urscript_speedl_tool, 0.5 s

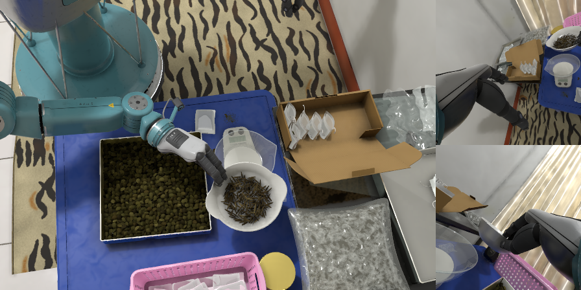R 41 857 300, 62 60 -50, 43 -80 -42, 0, tips 15 38 124, 22 52 126, 4 54 126. L 129 668 619, 0 100 0, -81 0 58, 96, tips 15 12 123, 21 -106 124, 4 -106 125. Camera 1427, 4 92 40, 100 -5 0

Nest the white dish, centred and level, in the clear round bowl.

speedl(in_tool([0.108, -0.063, -0.076, -0.01, 0.00, 0.00]), a=5) # right
rq_move(255) # right
set_thumb([0.000, 0.000, 0.000]) # right
set_index([0.000, 0.000, 0.000]) # right
set_middle([0.000, 0.000, 0.000]) # right
speedl(in_tool([0.000, 0.000, 0.000, 0.00, 0.00, 0.00]), a=5) # left
rq_move(0) # left
set_thumb([0.000, 0.000, 0.000]) # left
set_index([0.000, 0.000, 0.000]) # left
set_middle([0.000, 0.000, 0.000]) # left
